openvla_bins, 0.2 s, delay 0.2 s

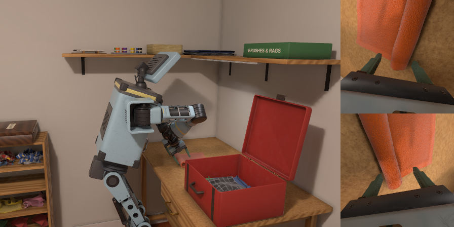R 89 311 2015, 44 85 30, 86 -49 13, 83. L 36 275 2184, 42 85 30, -86 48 -15, 83. Base. Camera 767, 2 -98 -21

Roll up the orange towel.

128 128 128 128 128 128 192 128 128 128 128 128 128 192 128 128 128
